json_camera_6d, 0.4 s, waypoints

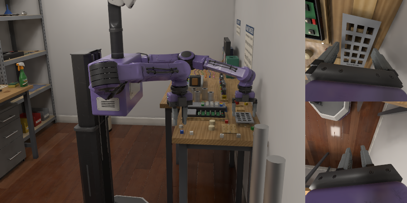R 112 82 1277, 3 96 29, 98 -8 17, 28. L 484 66 1644, 3 96 28, 98 2 -17, 94. Base. Camera 589, -3 -96 -29
{"right": {"position": [0.112, 0.082, 1.277], "rotation": [-0.189, -0.276, 0.943, 0.981, -0.084, 0.172], "gripper": 0.028}, "left": {"position": [0.484, 0.066, 1.644], "rotation": [0.170, -0.284, 0.944, 0.985, 0.021, -0.172], "gripper": 0.094}, "base": [0.000, 0.000, 0.000]}

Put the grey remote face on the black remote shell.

{"right": {"position": [0.112, 0.082, 1.277], "rotation": [-0.189, -0.275, 0.943, 0.981, -0.084, 0.172], "gripper": 0.028}, "left": {"position": [0.484, 0.074, 1.647], "rotation": [0.179, -0.283, 0.942, 0.983, 0.015, -0.182], "gripper": 0.054}, "base": [0.000, 0.000, 0.000]}
